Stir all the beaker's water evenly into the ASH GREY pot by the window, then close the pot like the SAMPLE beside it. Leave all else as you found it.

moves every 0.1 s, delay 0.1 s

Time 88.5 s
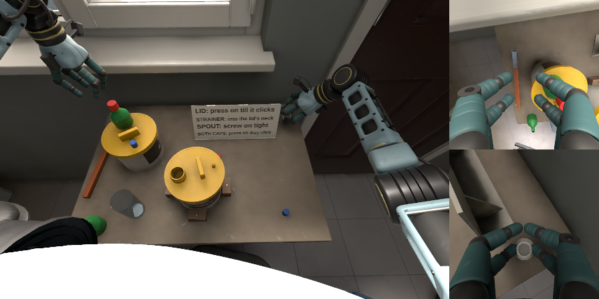C559 R552631370449582526545500589000t519491628i519507627m481517630r481483630e581585278 L410591353500600501599500488032t519524631i519476631m481477631r481523631e385561285

R508469490m500500501
R509463478
R505462462m500498500r500502500e530511474
R493465451
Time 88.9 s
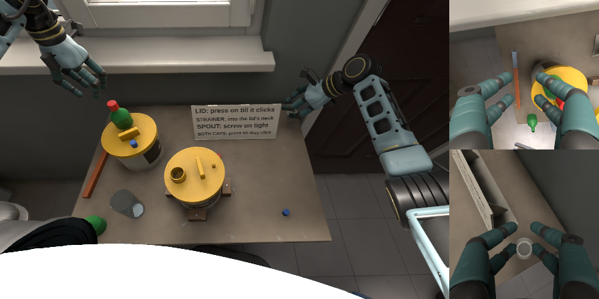C559 R554621366450582526546499589018t519483631i519517631m481519632r481482632e586585276 L411591353501600500599500488032t519524631i519476631m481477631r481523631e385561285

R478469448
R463473452499500501500m500497499r500503499
R453475457
R448476460
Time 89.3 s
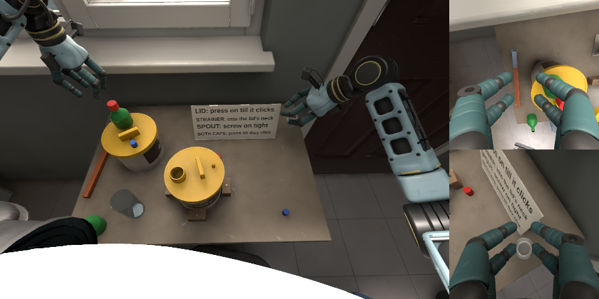C559 R546610350450582527546499589018t519483631i519517631m481518632r481482632e594591266 L410591353500600500599500488032t519524631i519476631m481477631r481523631e385561285

R446477462r500503499
R444478464m500497499
R443478465r500504499
R442479466
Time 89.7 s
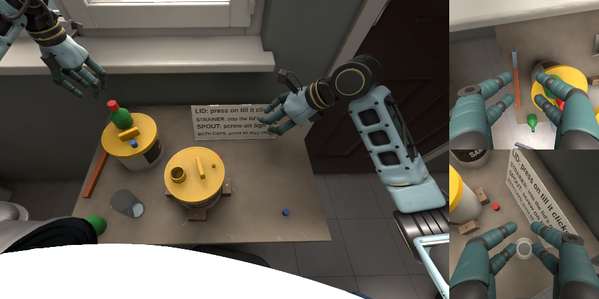C559 R528603337450582527546499589018t519483631i519517631m481518632r481482632e591594265 L410591354500600500599500488032t519524631i519476631m481477631r481523631e385561285

R442480467m500496499
R442480467
R443481467
R443482466r500504498
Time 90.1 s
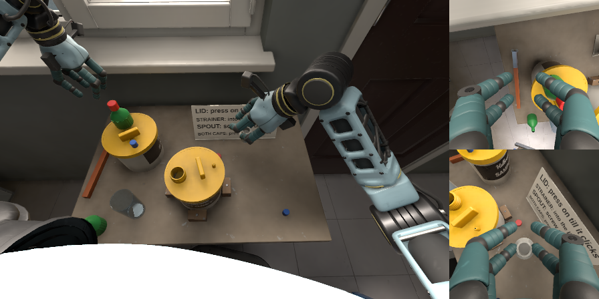C559 R505595325450582526546500589018t519483631i519517631m481518632r481482632e581595271 L411591354500600500599500488032t519524631i519476631m481477631r481523631e385561285

R443483466
R442485465m500496498
R442487465r500505498
R444492464
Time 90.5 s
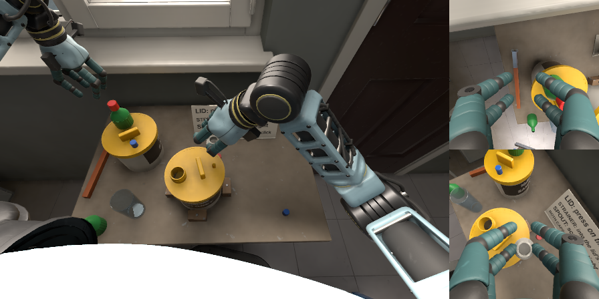C559 R485590313450582526546500589018t519483631i519517631m481518631r481482631e567594276 L411591354500600500599500488032t519524631i519476631m481477631r481523631e385561285

R448497465m500495499r500505499
R458503471
R473509480
R486510488
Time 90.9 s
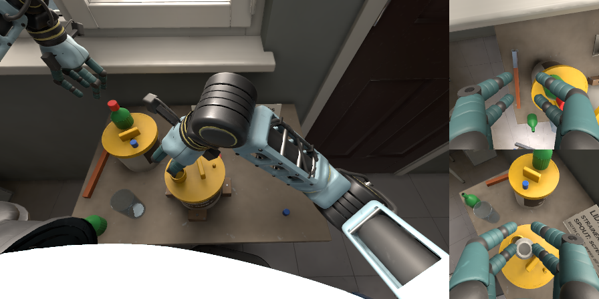C559 R470591303450582526546500589018t519483631i519517631m481518631r481482631e556593277 L411591354500600501599500488032t519524631i519476631m481477631r481523631e386561285

hold
Rm500495498
hold
Rr500506498
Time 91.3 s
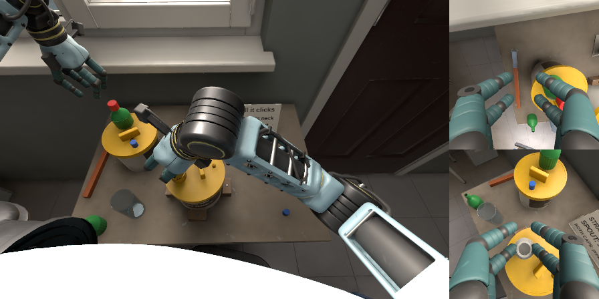C559 R468592302449582526546500589018t519483631i519517631m481517631r481482631e555594277 L411591354500600501599500488032t519524631i519476631m481477631r481523631e385561285

hold
R501501499
R501505500
R501510500501500499500m500494499
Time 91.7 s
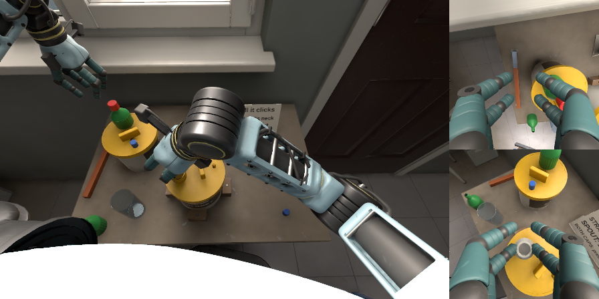C559 R468593302449582526546500589018t519483631i519517631m481518631r481483631e556594276 L411591354500600501599500488032t519524631i519476631m481477631r481523631e385561285

R501517500e508503498
R501521499
R501521499m500494498
R501518499
